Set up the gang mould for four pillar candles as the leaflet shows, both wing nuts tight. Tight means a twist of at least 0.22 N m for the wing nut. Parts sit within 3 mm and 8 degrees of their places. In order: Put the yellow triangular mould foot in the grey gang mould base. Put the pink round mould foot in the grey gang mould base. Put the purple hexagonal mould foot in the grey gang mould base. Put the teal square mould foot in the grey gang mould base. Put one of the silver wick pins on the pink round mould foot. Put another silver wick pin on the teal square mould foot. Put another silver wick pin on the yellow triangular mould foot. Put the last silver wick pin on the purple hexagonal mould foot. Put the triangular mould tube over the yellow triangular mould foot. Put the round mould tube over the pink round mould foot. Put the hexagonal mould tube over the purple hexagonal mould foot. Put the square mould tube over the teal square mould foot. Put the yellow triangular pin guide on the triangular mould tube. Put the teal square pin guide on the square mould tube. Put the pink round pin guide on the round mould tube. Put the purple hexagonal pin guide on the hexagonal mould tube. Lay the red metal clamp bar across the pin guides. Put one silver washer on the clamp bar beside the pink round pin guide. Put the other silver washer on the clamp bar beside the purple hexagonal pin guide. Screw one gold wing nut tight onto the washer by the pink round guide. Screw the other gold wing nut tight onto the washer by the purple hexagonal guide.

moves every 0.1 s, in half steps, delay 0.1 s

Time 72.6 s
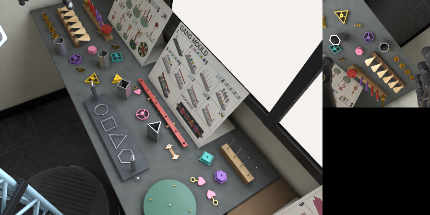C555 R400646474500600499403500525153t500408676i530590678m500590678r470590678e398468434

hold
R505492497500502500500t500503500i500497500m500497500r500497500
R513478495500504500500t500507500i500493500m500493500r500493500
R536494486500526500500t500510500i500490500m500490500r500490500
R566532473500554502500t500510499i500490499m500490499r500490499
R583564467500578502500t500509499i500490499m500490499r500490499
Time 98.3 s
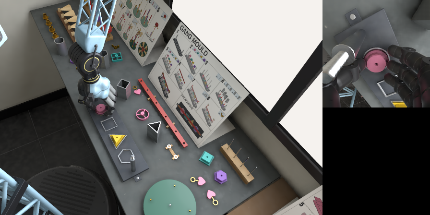C555 R450712399503600501600497499042t500467676i530530678m500532678r470529678e479532423

R524412486500504500500m500502500
R558424465500510500500
R590450445500518500500
R612472432500524502500
R615486429498528502500
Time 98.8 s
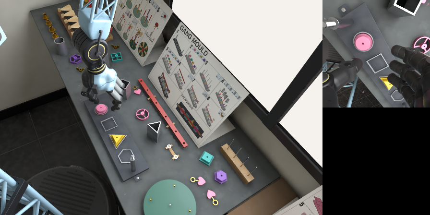C555 R464695391503600501599497489049t500463676i530535678m500535678r470535678e489513404

R613494427498532500500
R613498429500534500500
R615498429500534500500
R617498429500536500500
R614498431500538498500
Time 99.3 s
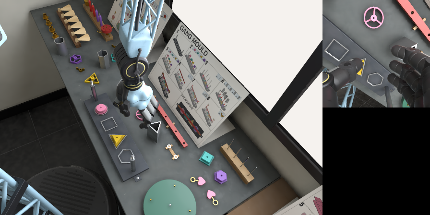C555 R494694372502600499592498460049t500463676i530535678m500535678r470535678e503509374

R612500432500538498500
R613500429500538498500
R613500429500538500500
R614498431500538500500
R614498431500536498500
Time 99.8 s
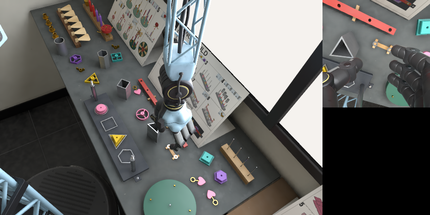C555 R522694355502600498575497434049t500463676i530535678m500535678r470535678e507510356

R614498431500534498500
R614500431500530498500
R614504431500528498500e513540458
R608512435500524498500e514548460
R590530443500518498500e515564468
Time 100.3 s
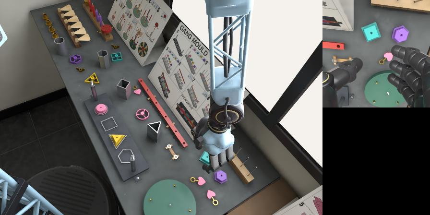C555 R552694337501600498551497414049t500463676i530535678m500535678r470535678e510517344

R567548460500512498500e515574476
R536556478
R513550493500502498500
R498530500
R497512503
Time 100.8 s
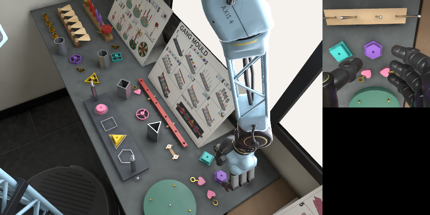C555 R567706328501600498542498409049t500463676i530535678m500535678r470535678e513533338

hold
hold
R499524506
R501546512
R498550511
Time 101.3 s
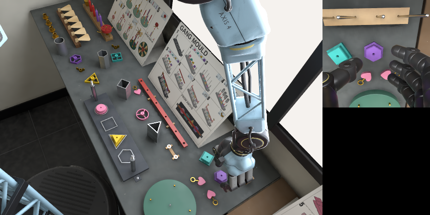C555 R567710329501600497542497409049t500463676i530535678m500535678r470535678e514540339

R501534504
R498524498
R500516498
R500512500
R500506502
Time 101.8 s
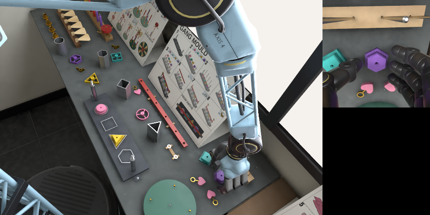C555 R567718330501600497542497409049t500463676i530535678m500535678r470535678e514545340

hold
R500500500
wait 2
Rt500503500i500498500m500498500r500498500
Rt500506500i500495500m500495500r500495500
R500500498m500495500
